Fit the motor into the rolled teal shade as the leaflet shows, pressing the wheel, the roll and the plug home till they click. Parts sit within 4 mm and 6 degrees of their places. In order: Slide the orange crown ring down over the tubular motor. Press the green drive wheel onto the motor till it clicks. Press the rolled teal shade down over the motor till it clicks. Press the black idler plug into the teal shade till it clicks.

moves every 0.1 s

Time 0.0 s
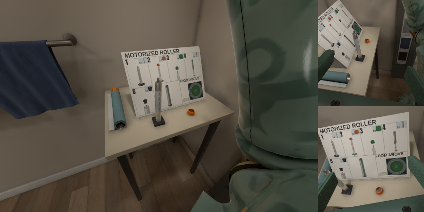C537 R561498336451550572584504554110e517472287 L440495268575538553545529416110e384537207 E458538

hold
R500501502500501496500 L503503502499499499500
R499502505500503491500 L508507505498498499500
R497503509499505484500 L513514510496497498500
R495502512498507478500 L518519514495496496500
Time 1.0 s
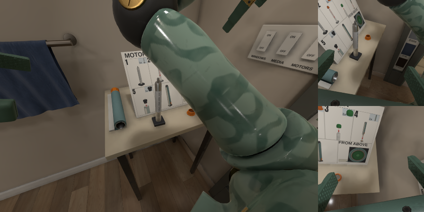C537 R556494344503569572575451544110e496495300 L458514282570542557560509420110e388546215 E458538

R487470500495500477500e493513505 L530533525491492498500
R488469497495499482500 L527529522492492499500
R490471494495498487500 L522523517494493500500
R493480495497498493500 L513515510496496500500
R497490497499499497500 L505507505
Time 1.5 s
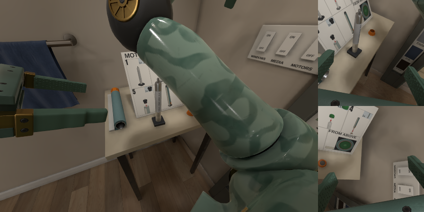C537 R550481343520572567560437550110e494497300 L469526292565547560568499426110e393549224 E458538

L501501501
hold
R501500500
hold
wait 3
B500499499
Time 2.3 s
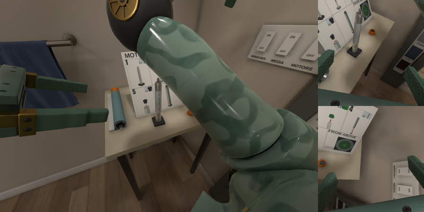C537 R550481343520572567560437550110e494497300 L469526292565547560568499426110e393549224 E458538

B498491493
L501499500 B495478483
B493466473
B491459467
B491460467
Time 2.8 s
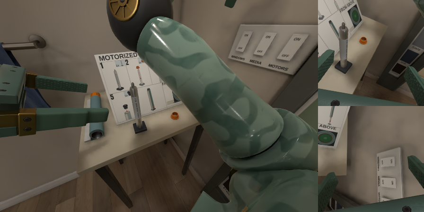C537 R550481343520572567560437550110e490496298 L469526292565547559568499426110e390549221 E458538

B493468474
B496480484
hold
hold
hold
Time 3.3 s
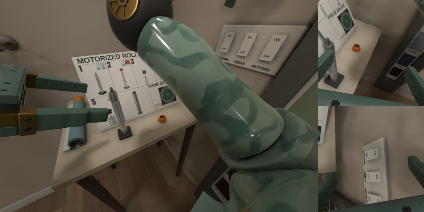C537 R550481343520572567559437550110e494496300 L469526292565547560568499427110e393549224 E458538

hold
hold
hold
hold
hold
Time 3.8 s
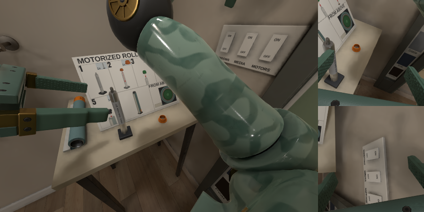C537 R550481343520572567560437550110e494497300 L469526292565547560568499426110e393549224 E458538

hold
L507508506499499500460
L514517513497497500460
L520527521496495500460
L523533524496494500482
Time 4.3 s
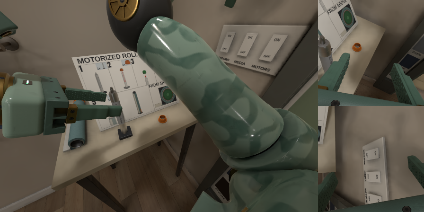C537 R550481343520572567560437550110e494497299 L475535298562550561571496430056e396551228 E458538

L524537525496494500500
L524536525496494500500
L525535524497494501500
L526533524498494502500
L527530523499494502500
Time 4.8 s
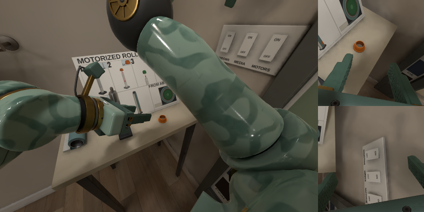C537 R550481343520572567560437550110e494497299 L487553312555554563578494438056e405557237 E458538

L526528523499495502500
L524526524500495503500
L522524527501495503500
L518522529501495503500
L514520530501495503500
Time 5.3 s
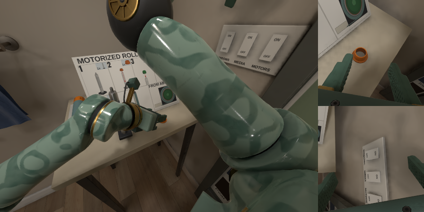C537 R550481343520572567560437550110e494497299 L499567326547557568583497445056e418560246 E458538

L510516527502496502500
L506512521502497501500
L502506512
L500502504501499500500
L500500500
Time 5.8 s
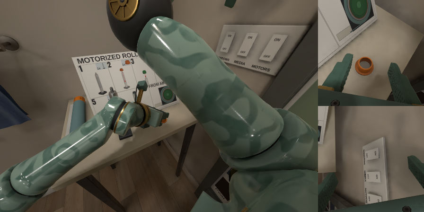C537 R550481343520572567560437550110e494497299 L501571333543556570585500448056e425562250 E458538

hold
L500500500
L501506503500499501500e502499501
L503514507500498501500e503498502
L505519510500498500500e506498504
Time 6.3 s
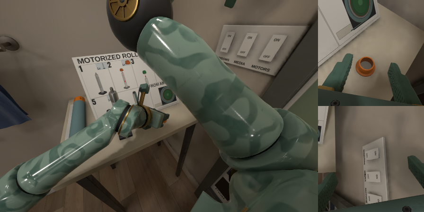C537 R550481343520572567560437550110e494497300 L501575335541557571586500450056e426562250 E458538

L505522512499498500500e509503504
L505520512499498500500e511507503
L506519510
L505515508
L504511505
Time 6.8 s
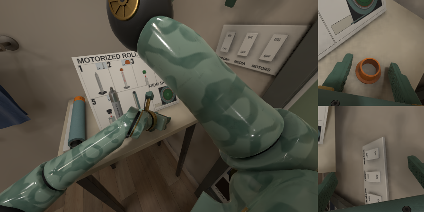C537 R550481343520572567560437550110e494496299 L504584340540557571587500451056e431565252 E458538

L502505502
hold
L500499500
L500499500500499500460
L500500500500499500460
L501500499500500500460
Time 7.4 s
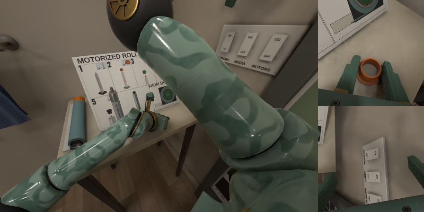C537 R550481343520572567560437550110e494496299 L504586341539557572588500452033e432566252 E458538

L501500499500500501490
L500500499500500501490
L500500500500500500490
hold
hold
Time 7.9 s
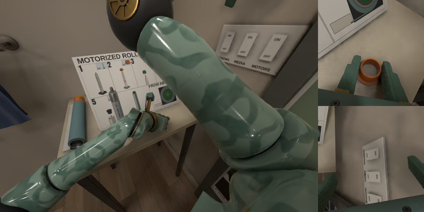C537 R550481343520572567560437550110e494496299 L504586341539557572588500452032e432566252 E458538

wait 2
L500495498
L498489496e493488501
L496482492e487480501
L494478487e484480499
L489473480
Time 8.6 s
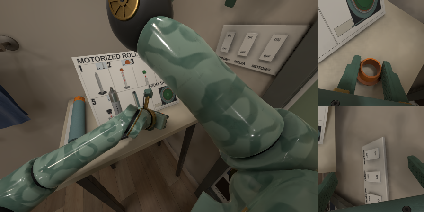C537 R550481343520572567560437550110e494496299 L503580338539557572588500452032e427559252 E458538

L484468473499501499500
L480468468
L478470467499501499500
L477473468499500499500
L476473469499500499500
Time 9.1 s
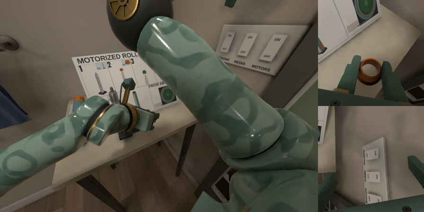C537 R550481343520572567560437550110e494496299 L492564323541557571587498452032e412551245 E458538

L473471471499500499500
L469468473
L467467477
L467466481500499500500
L467467485
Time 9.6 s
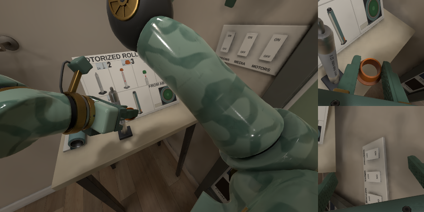C537 R550481343520572567560437550110e494496299 L477548310541557571588497452032e399543233 E458538

L468467488500499501500
L468467491501498501500
L468467493501498502500
L472470494501498502500
L478476496500498502500
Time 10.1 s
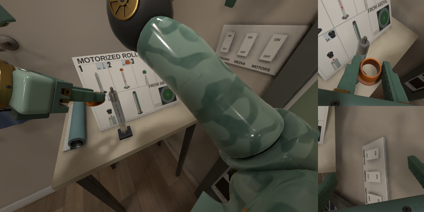C537 R550481343520572567560437550110e494496300 L460531305537557573589499455032e392534223 E458538

L487486498
hold
hold
hold
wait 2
L505500509
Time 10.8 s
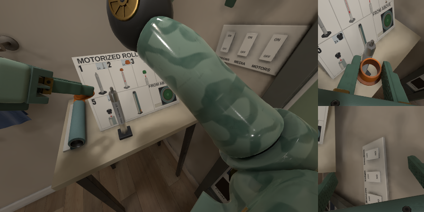C537 R550481343520572567560437550110e494496299 L457528304536558573590500456032e391532221 E458538

L510499520501500500500
L515499530
L517500533
L515503529
L512507523
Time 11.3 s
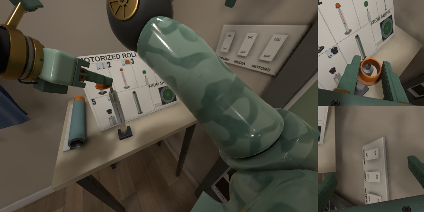C537 R550481343520572567560437550110e494496299 L464528318536557573590500456032e399530232 E458538

L507511512
L503513504
L501513499
L500513499
L500513499
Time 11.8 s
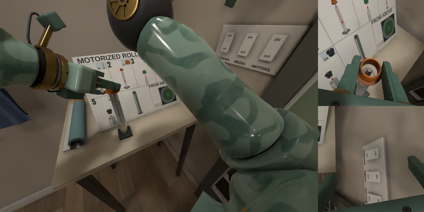C537 R550481343520572567560437550110e494496299 L465535322536557574590501456032e400534234 E458538

L500513499
L500516499
L500520500
L501531500
L501541500
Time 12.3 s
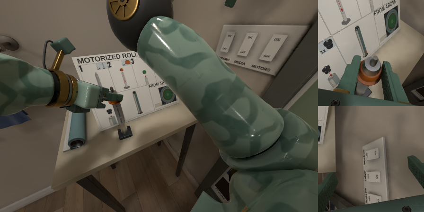C537 R550481343520572567560437550110e494496299 L465546322536557574590501456032e399541233 E458538

L501546499500500499500
L501547499
L501548499
L501545500
L501540500
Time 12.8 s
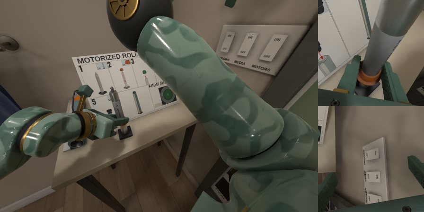C537 R550481343520572567560437550110e494496299 L465571322536557574590500456032e399558229 E458538

L500532500
L500523499
L500515499
hold
hold
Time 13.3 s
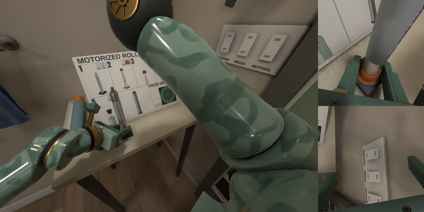C537 R550481343520572567560437550110e494496299 L465582321536557574590500456032e400565227 E458538

hold
hold
L500500500500500500528
hold
L501500499
L501499499
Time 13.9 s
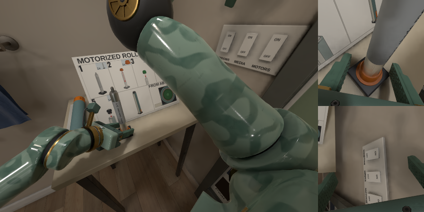C537 R550481343520572567560437550110e494496299 L465582322536557574590500456060e400565227 E458538

L500498499
L498495497
L496492493
L491487490501500500500
L487484489502501500500
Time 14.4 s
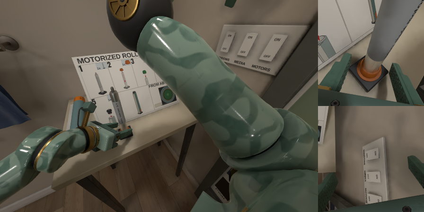C537 R550481343520572567560437550110e494496299 L463579319536557574590500456060e397563225 E458538

L481484490503501499500
L476484491503501499500
L469483492505501498500
L462482492506501498500
L455483494508501498500
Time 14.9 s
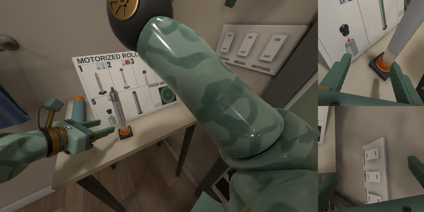C537 R550481343520572567560437550110e494496299 L449570314539550577589501455060e390562213 E458538

L449482496510501497500
L444483497511501497500
L444484497512500497500
L445483496512499497500
L448483495512499498500
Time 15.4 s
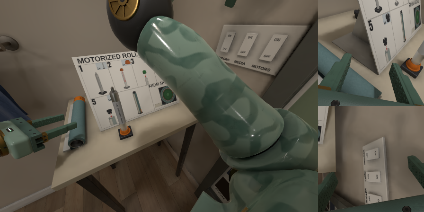C537 R550481343520572567560437550110e494496299 L421561312541532585589506455060e386564197 E458538

L456484494511498498500
L469487494509498499500
L484492496
L495496499
hold
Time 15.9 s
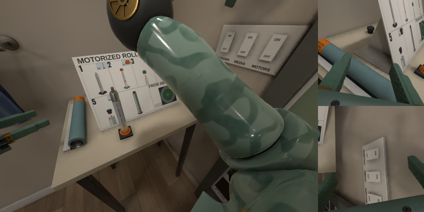C537 R550481343520572567560437550110e494496299 L406556310540521589590510457060e386566192 E458538

hold
hold
hold
L501500500
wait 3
B501501499
B503503495
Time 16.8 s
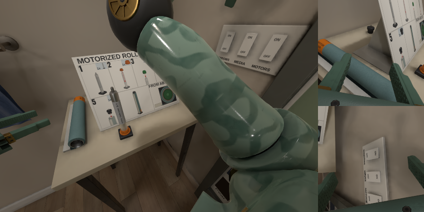C537 R550481343520572567560437550110e494496299 L406556310540521589590510457060e386566192 E458538

B507507489
B511511484
B514514479
B517516475
B519519471
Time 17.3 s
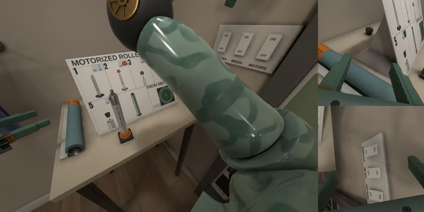C537 R550481343520572567560437550110e494496299 L406556310540521589590510457060e387566191 E458538

B521520469
B522521467
B523522467
B522522467
B520520469
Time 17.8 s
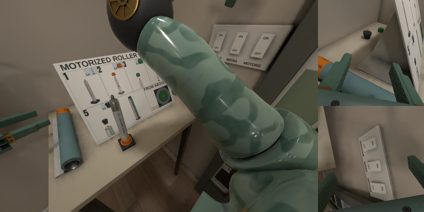C537 R550481343520572567559437550110e495496299 L407556310540521589590510457060e388566191 E458538

B519518471
B517516475
B514514479
B510511484
B507507490
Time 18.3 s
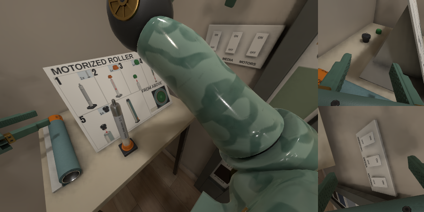C537 R550481343520572567559437550110e494496299 L407556310540521589590510457060e387566192 E458538

hold
hold
hold
L501499499
hold
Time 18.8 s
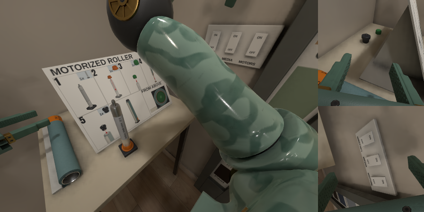C537 R550481343520572567560437550110e494496299 L407556310540521589590510457060e386566192 E458538

hold
hold
L491504506504500499500
L481508512508500499500
L477510516508500498500
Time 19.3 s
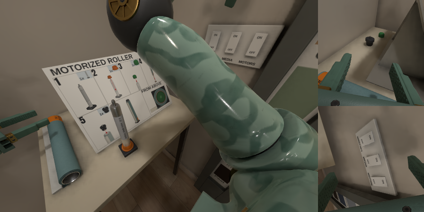C537 R550481343520572567560437550110e494496299 L402559314540515590590512458060e388570194 E458538

L479507516506500499500
L488503510504500499500
L495500503502500500500
hold
hold
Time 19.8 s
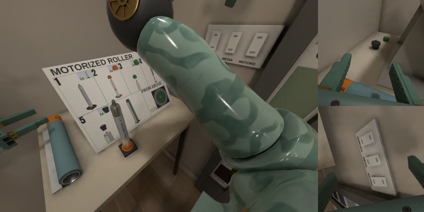C537 R550481343520572567560437550110e494496300 L397560317541510591590513458060e390573199 E458538

L501499500
hold
L503499498
L508500493
L512501490501500500500
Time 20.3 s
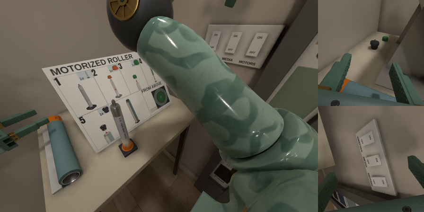C537 R550481343520572567560437550110e494496299 L399560315541510591590513458060e390574198 E458538

L514500489
L511499492
L505500495
hold
hold
L501499500
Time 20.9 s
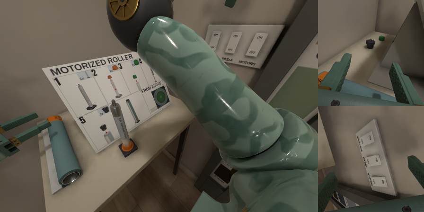C537 R550481343520572567560437550110e494496299 L402561313541509591590513458060e390575194 E458538

R501499499 L501498500
R501496499e500495495 L501495500e501497500
R502492498e500490491 L501491499e503492500
R502487498e500486489 L501486499501500501500e504488500
R502484498e501484489 L501484499e505484500
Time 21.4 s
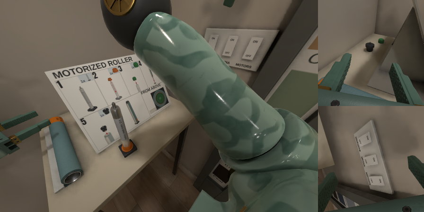C537 R549480344520572567560437550110e493496298 L401560314541509591590515458060e389575195 E458538

R501482499e502481488 L500481499e506481500
R501478499e503478487 L501477499e506477500
R501475498501500501500e504476487 L501474499e506475501
R501472498e505474487 L501472499e505474501
R501474499e505476488 L500474500e505475501
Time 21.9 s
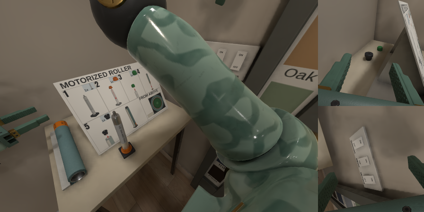C537 R546479348519572567560437549110e491496296 L397558318541509591590514458060e388575200 E458538

R501478500e504479491 L500479500e506477501
R500479500e503480492 L500480500e506477500
R501478499e503479491 L501478500e506477500
R501479499e503480492 L501479499e506478501
R501479500e503480493 L500479499e506478500
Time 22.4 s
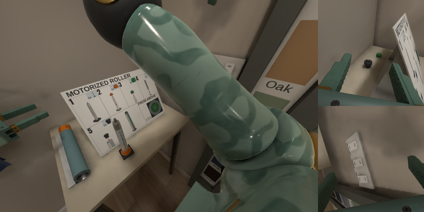C537 R542479352519572567560437550110e489495295 L394558322541509591590514458060e388574204 E458538

R500480500e503480493 L500480500e506477500
R500478499e503479493 L500478500e506476501
R500479499e503480493 L501479500e506477501
R501479500e503480494 L500479500e506477501
R500478500e504479494 L500478500e505476501
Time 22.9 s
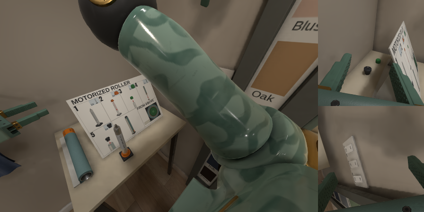C537 R539480355519572567560437549110e488495295 L391559325541509591590514458060e388572208 E458538

R500478500e504479494 L500478499e505476500
R500479499e503479494 L501479499e505477501
R501479500e503479494 L501480500e506477501
R501478500e503478494 L500478500e505476501
R500478500e503479495 L500478500e505476501
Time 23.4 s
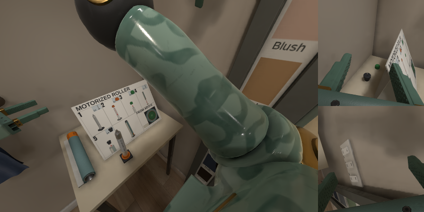C537 R536480359519572567560437550110e487496295 L388559329541509591590514458060e388572212 E458538

R500478500500500499500e503479496 L500479500e505476501
R500478500e503479496 L501479500e505476501
R500478500e503478495 L500479500e505476501
R501478499e503478496 L500478499e504476501
R501478499e503478496 L500478499e504476501
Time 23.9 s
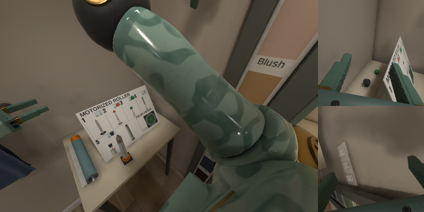C537 R534480362520572567560437550110e486497295 L385559331541509591590514458060e388571215 E458538

R500478500e503477496 L501477500e504475501
R500478500e503477496 L501478500e504475502
R500478500e502478497 L500478500e504476502
R500477500e503478497 L500478500e504476502
R500477500e503477497 L500478500e503476501
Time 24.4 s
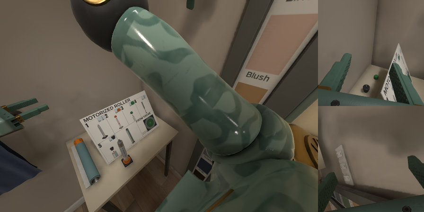C537 R532480364520572567560437550110e486497295 L383560334541509591590514458060e388570218 E458538

R500478500e502478497 L500478500e503476501
R500478500e502478497 L500478500e503476501
R500479500e502478497 L500479500e503477501
R500479500e502479497 L500479500e503477501
R500480500e501479498 L500479500e503477501
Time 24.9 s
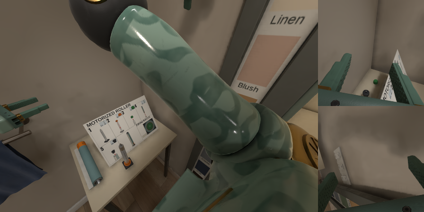C537 R530481366520572567560437550110e485497295 L382560335541509591590514458060e388569220 E458538

R500482500e500481499 L501481499e503478501
R500485500e498483499 L500485499e504480501
R500488500e499487499 L500489500e503485501
R500492499e500492500 L500493500e501491501
hold
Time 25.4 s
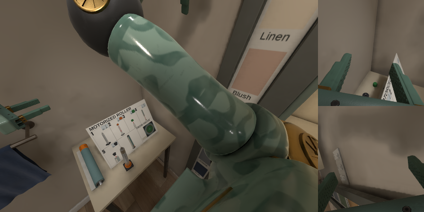C537 R529483367520572567560437550110e484497296 L381563336541509591590514458060e389568221 E458538

L500498500
R501499500
hold
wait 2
B500499503
B501495511
